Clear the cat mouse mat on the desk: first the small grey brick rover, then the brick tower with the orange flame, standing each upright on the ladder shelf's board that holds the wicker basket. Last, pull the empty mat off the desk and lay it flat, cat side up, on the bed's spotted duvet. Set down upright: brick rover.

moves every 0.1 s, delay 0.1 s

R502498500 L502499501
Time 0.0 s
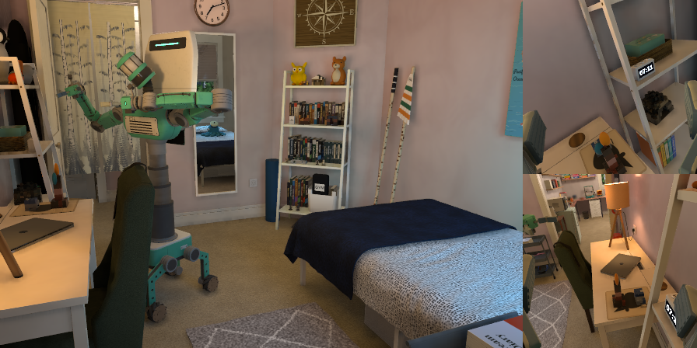C512 R225514844524508403408533480116e222568956 L316528746401507516516507598116e454522736

B501503497
R501499501 B504511488
L502499499 B508522477
B512533466
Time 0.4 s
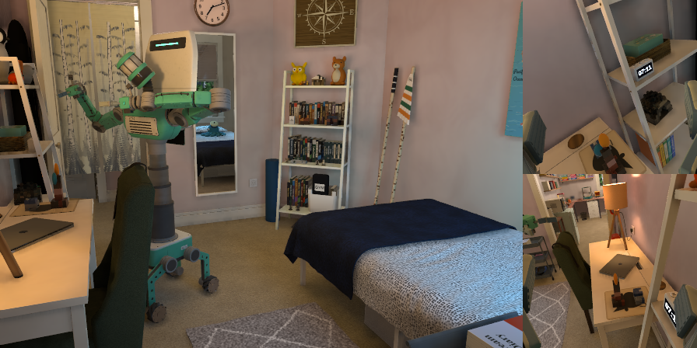C512 R226514845520507402407533483116e228568956 L313527745402508519520508598116e453522729

B516543456
R508496494 B519551447
B521556441
B523558437
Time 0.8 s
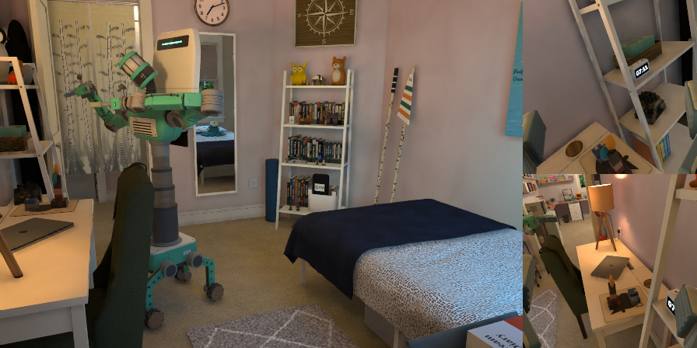C512 R239513842505508400405532498116e256566953 L310528730406507534534507594116e445524694

B525559435
B525559435
B524557437
B521553442
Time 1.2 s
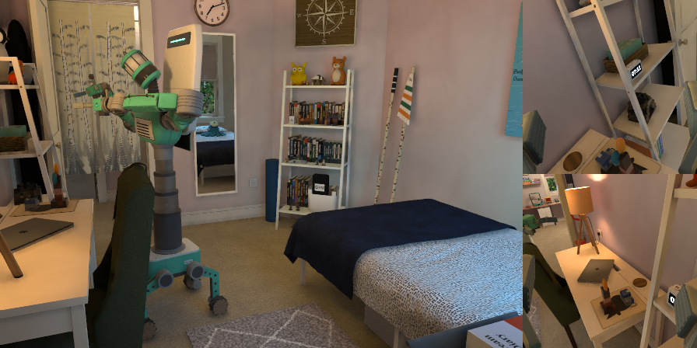C512 R252514838486508401407533516116e291568944 L300528714415507552552507585116e424522653

B519548448
B515540457
B511530467
B507520478
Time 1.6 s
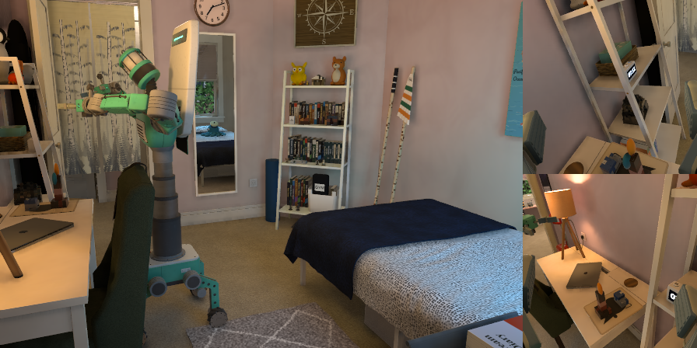C512 R261513833472508404410532529116e313568934 L291528703422507563563507577116e405522628

B504509490
hold
hold
hold
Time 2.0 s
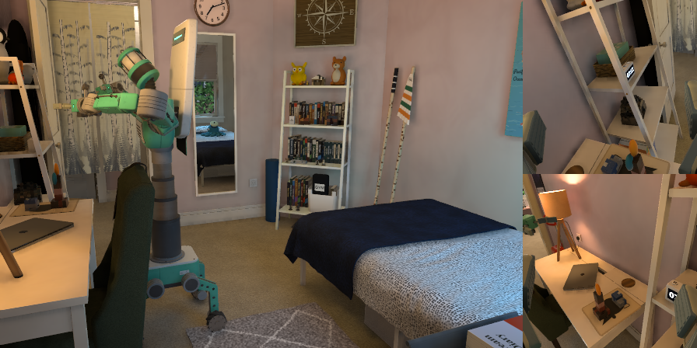C512 R261514834471508405410533530116e316569932 L289528705424507564564507576116e402521625

hold
hold
hold
hold
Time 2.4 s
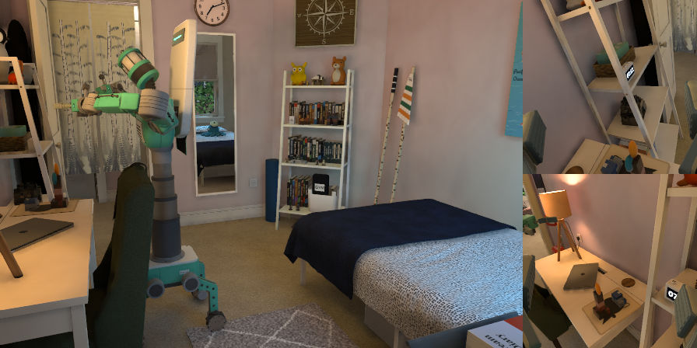C512 R261514834471508405410533530116e316568932 L289528704423507564564507576116e403522625

hold
hold
R499502490501500500468
R496505479502499500500
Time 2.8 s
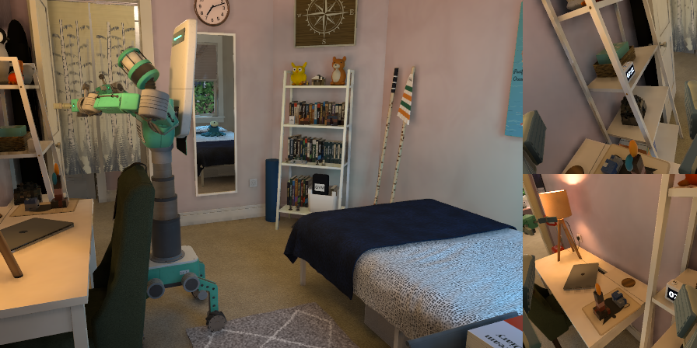C512 R261514832471508405410532530116e315567932 L290528704423507564564507576116e403522625

R492509465503498500500
R489511456503498500500
R488513451503499500500
R488514450504499500500
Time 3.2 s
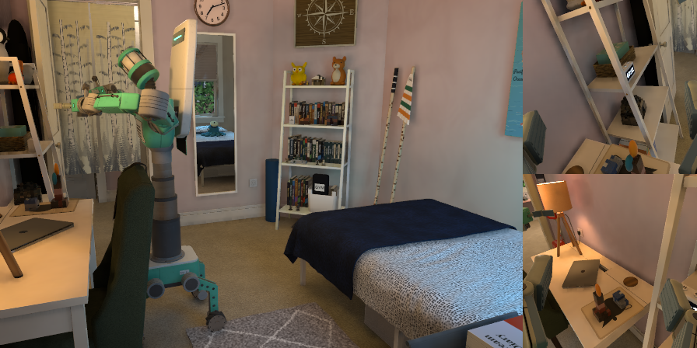C512 R256519815474513404410531529084e305552932 L289528704423507564564507576116e403522625

R489514450504498500500
R488514450504498500500
R488515450504498500500
R488516451504498500500
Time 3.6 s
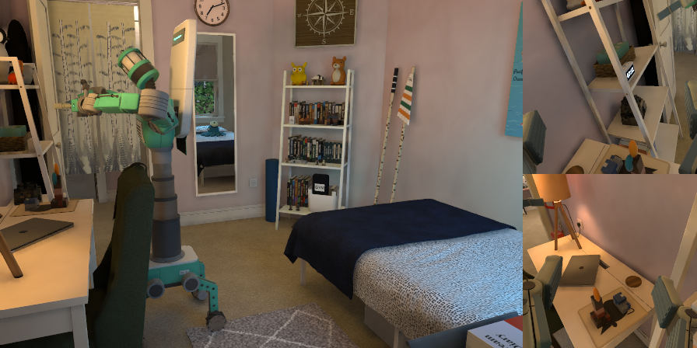C512 R250526793477519405409530528084e289531923 L289528704423507564564507576116e403522625

R488516451505498500500
R487517451505499500500e464458456
R487518452505498500500
R487519453505498500500
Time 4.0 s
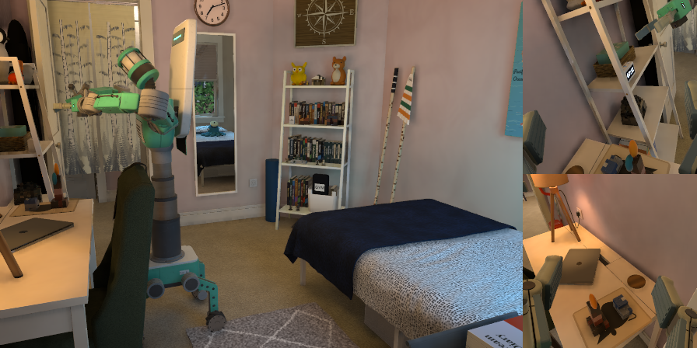C512 R244535771481526405408528527084e274513905 L289528704423507564564507576116e403522625

R487520453506498501500
R487521454506497501500
R487522455506497501500
R488524455506497501500
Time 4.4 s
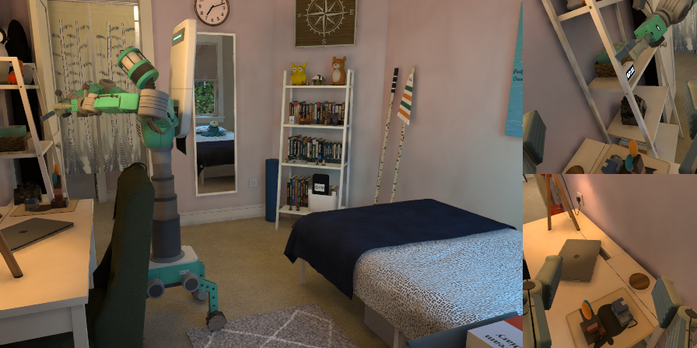C512 R238545751485535408406525525084e262507883 L289528704423507564564507576116e403522625

R489527455507496501500e496460428
R488528458508496502500e511445415
R487528461509496503500e515459414
R488534464510495503500e512481418
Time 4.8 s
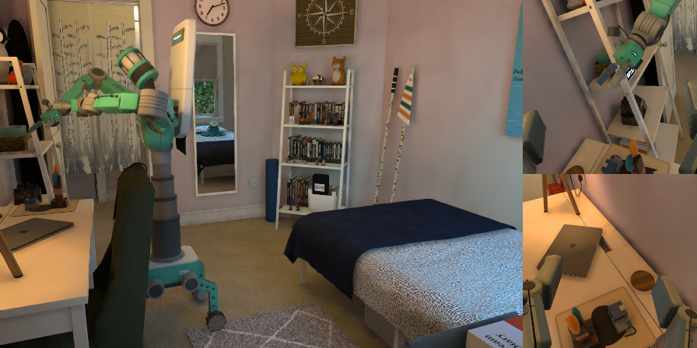C512 R233558732491545411404520520084e263491850 L290528704423507564564507576116e403522625

R488539469510494504500e509497424
R490543474511493504500e508508430
R492546479512492504500e507517436
R493548484512491505500e505524442
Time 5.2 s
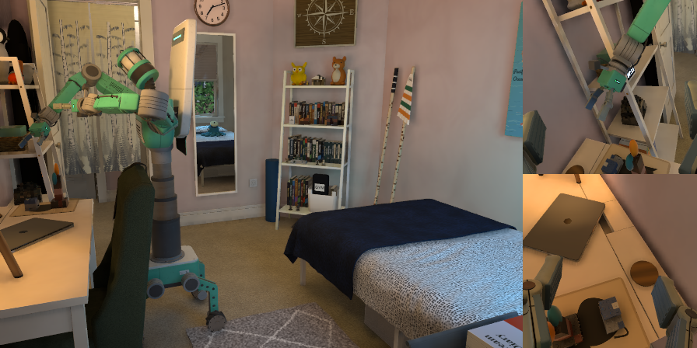C512 R229578719498559420401513512084e267492820 L290528704423507564564507576116e403522625

R494550488511490505500e502531450
R494551491510489505500e501537456
R495551495509489505500
R496551499508489505500
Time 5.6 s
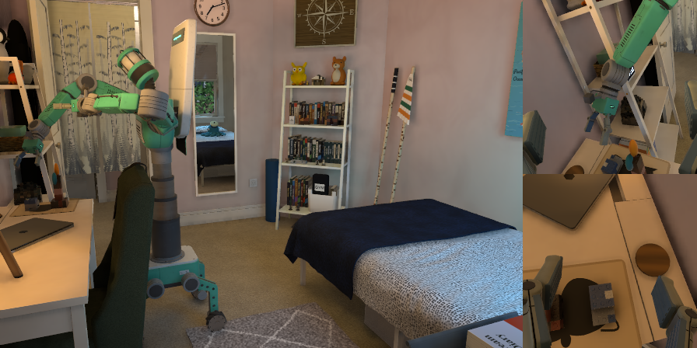C512 R226601715506571430400505496084e267507802 L289528704423507564564507576116e403522625

R497550506506488504500
R498548511504488504500
R499538513502490503500 L501498502
R500525512501493502500
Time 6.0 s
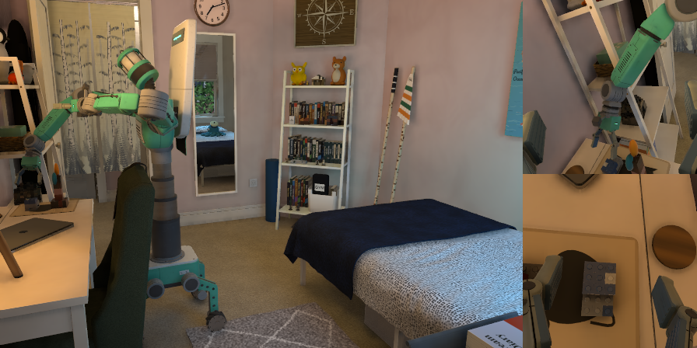C512 R225621718514576437402501479084e263523798 L289528704423507564564507576116e403521625

R500511508
hold
hold
hold
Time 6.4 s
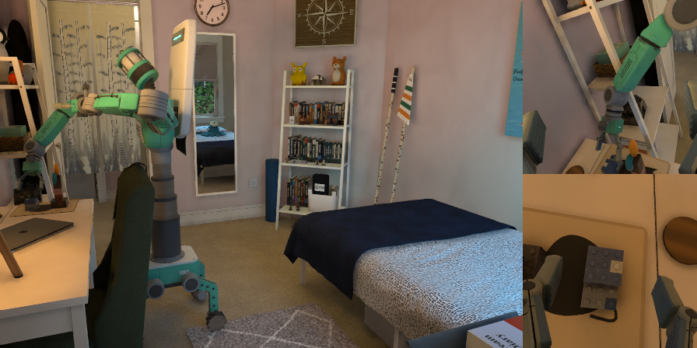C512 R225625719515577438403500476084e262526798 L290528704423507564564507576116e403522625

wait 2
R502497502
hold
R501497502
hold
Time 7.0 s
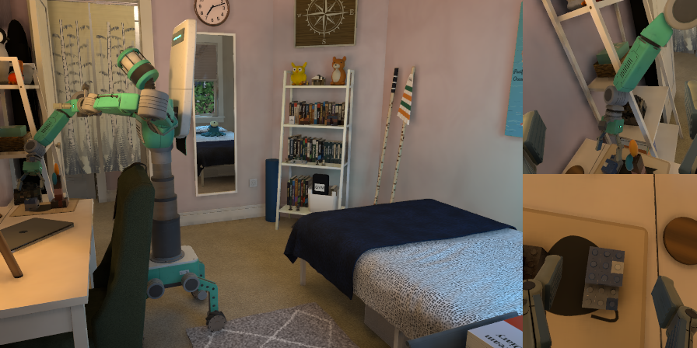C512 R226624720515577438403500476084e262525798 L290528704423507564564507576116e403522625

hold
hold
R501506500500499500500
R502515498
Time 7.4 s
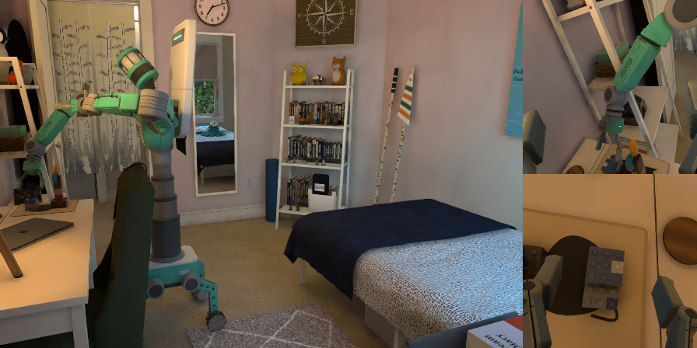C512 R225625719515577438403500476084e262526798 L290528704423507564564507576116e403522625

R503524496500499500500
R502527496499499500500
R503525497499499500500
R502520498
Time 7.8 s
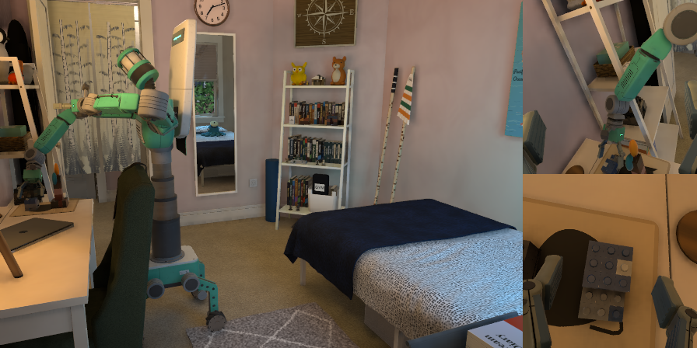C512 R226637717517576438403500474084e262537796 L289528704423507564564507576116e403522625

R502516499
R502513499
R501507500
hold
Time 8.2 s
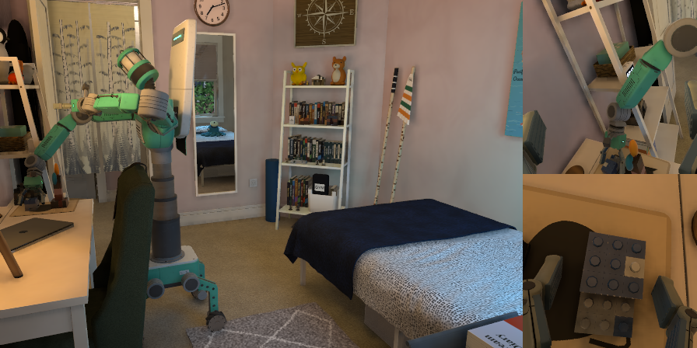C512 R227643716517576438403500474084e262544795 L290528704423507564564507576116e403522625

hold
R501498502500500500460
R501498502500500500460
R501498502500500500460
hold
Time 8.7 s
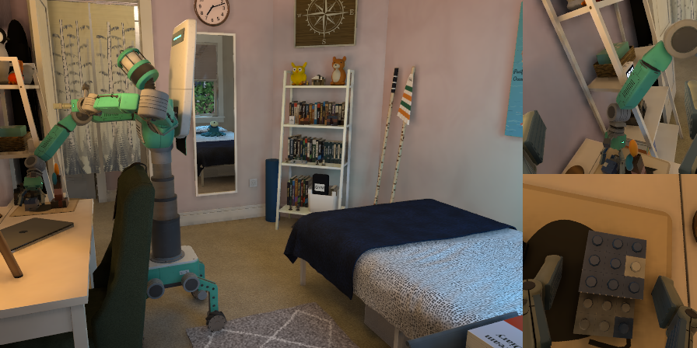C512 R227643716517577438403500474080e262543795 L290528704423507564564507576116e403522625

R501498501500500500460
R501499501500500500460
R501499502500500500490
R501499502500500500490
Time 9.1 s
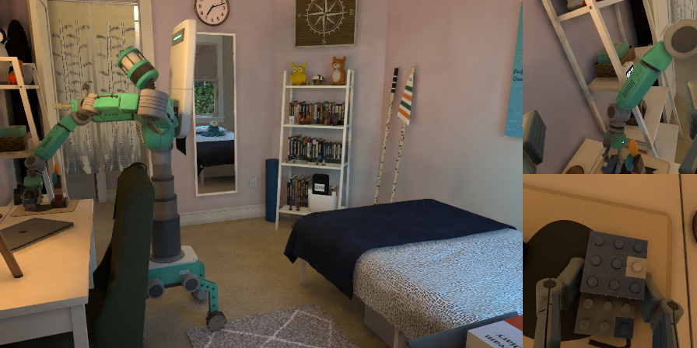C512 R227643716517577438403500474047e262543795 L290528704423507564564507576116e403522625

R501497502500500500490
R501488502
R500477501
R500471501
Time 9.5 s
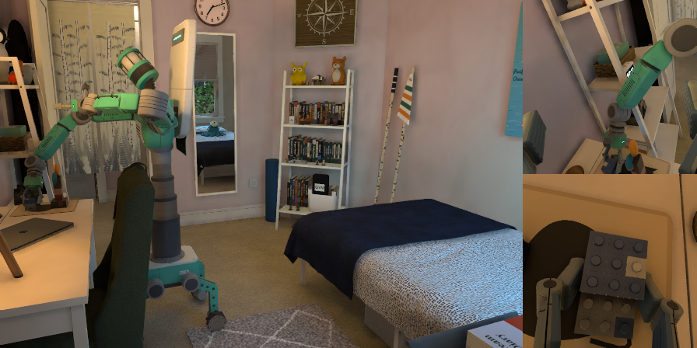C512 R227640716517577438403500474047e262539796 L289528704423507564564507576116e403522625

R502473501
R501483501
R501493501
hold
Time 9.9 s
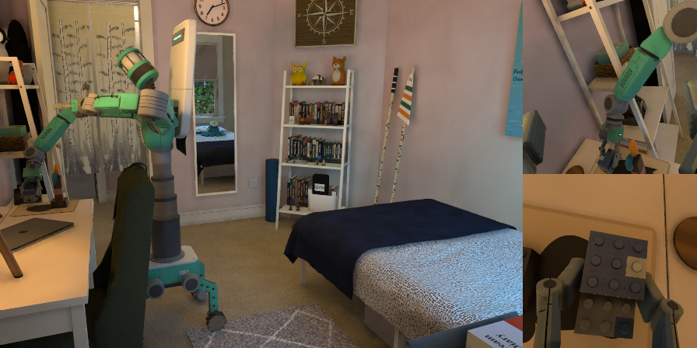C512 R227632716517577438403500474047e262533796 L290528704423507564564507576116e403522625

hold
hold
hold
R499493504500503500500
R498488507500508500500
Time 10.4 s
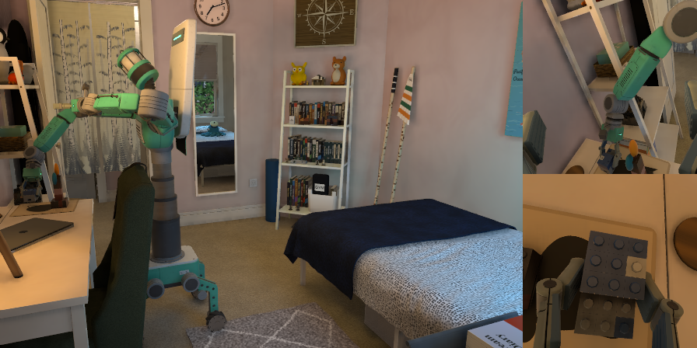C512 R227632716517577438403500475047e262532796 L290528704423507564564507576116e403522625

R498482510500513500500
R498479513500516500500
R497476515500518500500
R497476515500519500500
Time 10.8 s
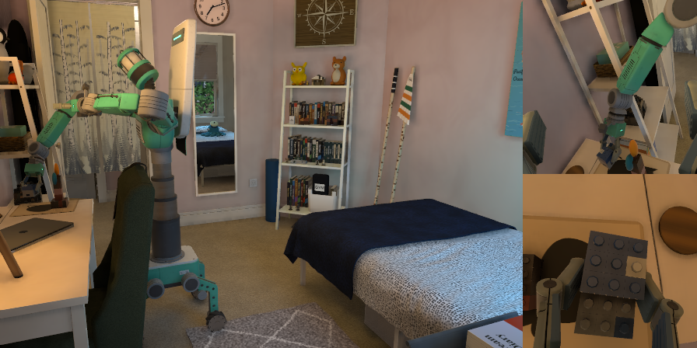C512 R225624720503577436400500495047e262519802 L290528704423507564564507576116e403522625

R497476515500519500500
R497476515500519500500
R498476516500519500500
R499476517500518500500
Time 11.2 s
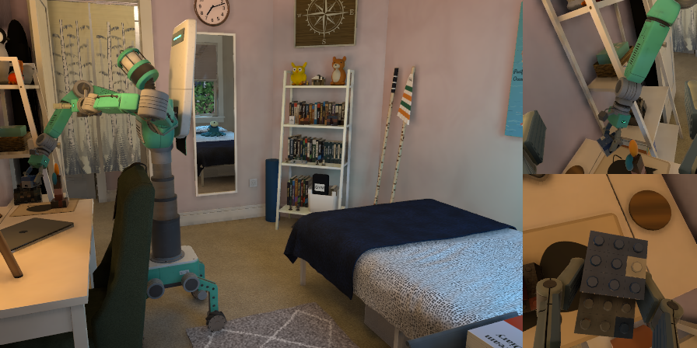C512 R223614726485577438403500524047e260509813 L290528704423507564564507576116e403522625

R499476517499518500500e487497537
R499476518499519500500e487501537
R500476520500519500500e494497527
R501475520500519500500
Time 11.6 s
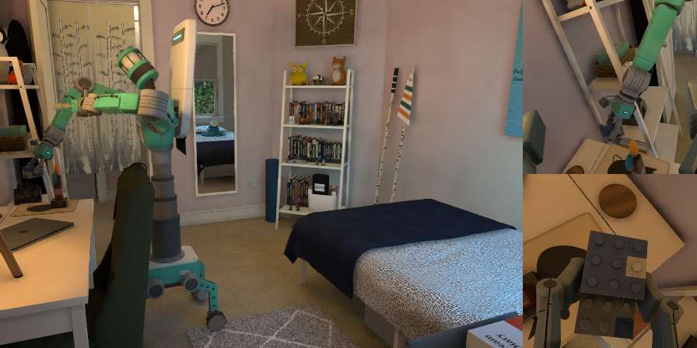C512 R223604734468577444414500550047e256507829 L289528704423507564564507576116e403522625

R502475520500519500500
R503475521500519500500
R503475524500518500500
R504474526500518500500
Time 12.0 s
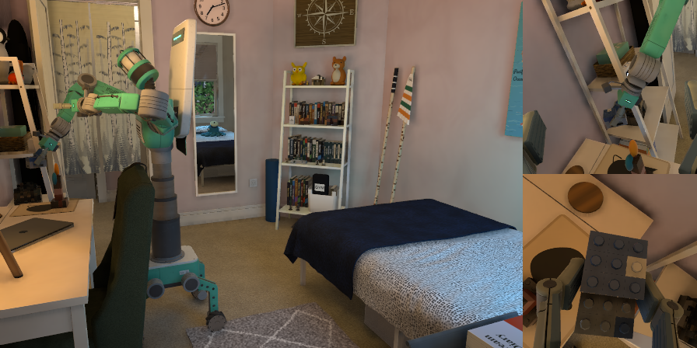C512 R223594742453577456431500573047e258500835 L290528704423507564564507576116e403522625

R506474528500519500500
R508474530501519500500
R511473535501519500500
R514472539500519500500
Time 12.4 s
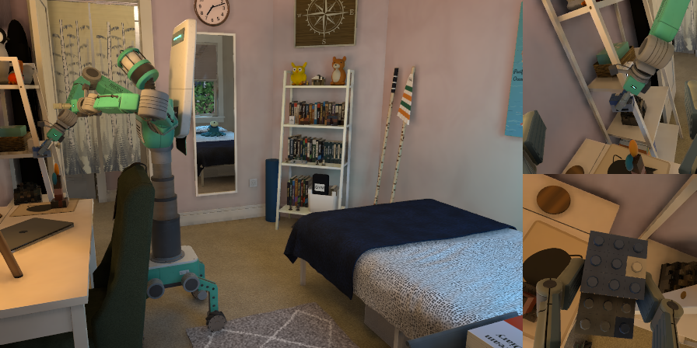C512 R226583754443577470454500589047e263491841 L290528704423507564564507576116e403522625

R518474543500518500500
R520476546501516500500
R521478548501513500500
R520481550500510499500
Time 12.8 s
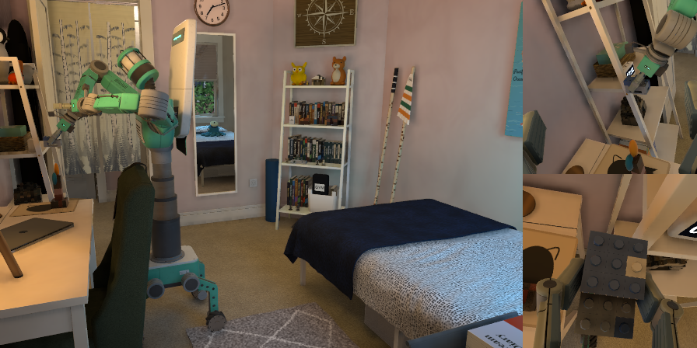C512 R234572773437576485477500597047e271481853 L290528704423507564564507576116e403522625

R515484552500509499500
R508486554501509500500
R498489554501508500500
R490492554500507499500
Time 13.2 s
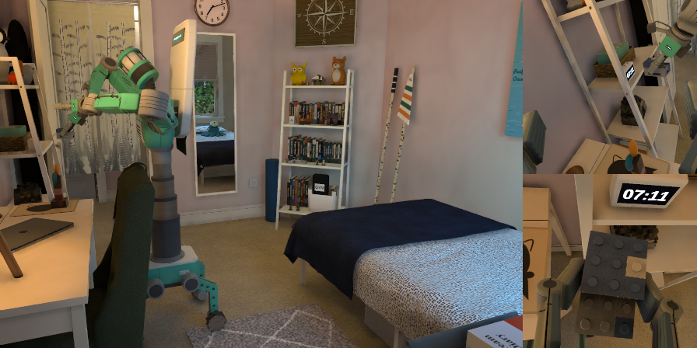C512 R239566795435576494490500600047e279479873 L290528704423507564564507576116e403522625

R481494553500506499500
R475496551501504500500
R471498547501504500500
R467499544
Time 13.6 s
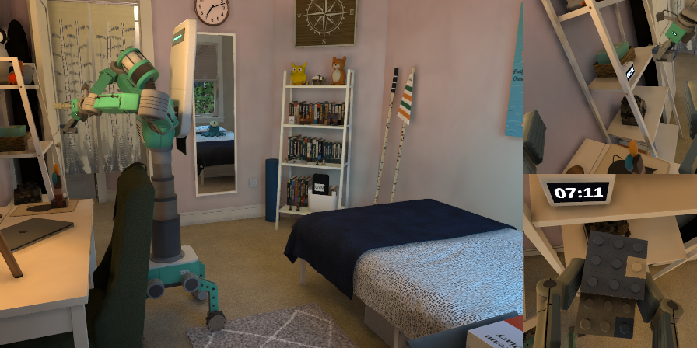C512 R230564817436577499498500600047e284487894 L290528704423507564564507576116e403522625

R464501542500502500500
R462502541500502500500
R460503539501502501500
R459503537
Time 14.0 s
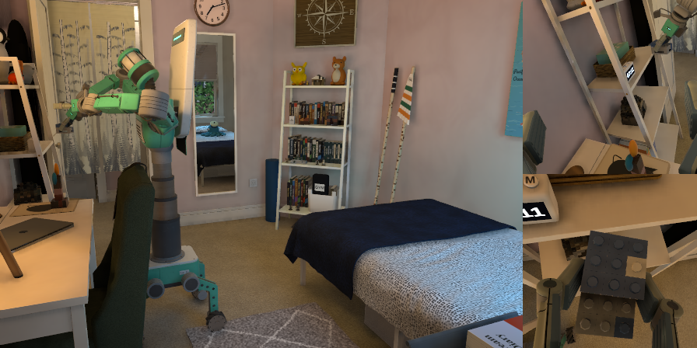C512 R214565835436577501501500600047e286497906 L290528704423507564564507576116e403522625

R458503535500501500500
R458503535500501500500
R457504534
R457504534
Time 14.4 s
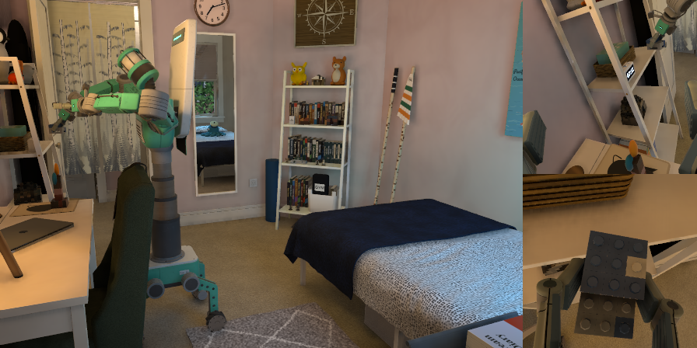C512 R195567850436577502503500600047e285503909 L289528704423507564564507576116e403522625

R458504534
R458503534
R457503533500501501500
R457503533
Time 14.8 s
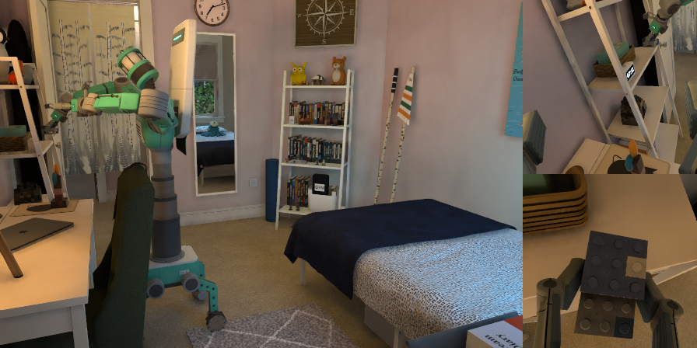C512 R177570865437577502503500600047e280507907 L289528704423507564564507576116e403522625

R457503533
R459503532
R464507526
R471512519
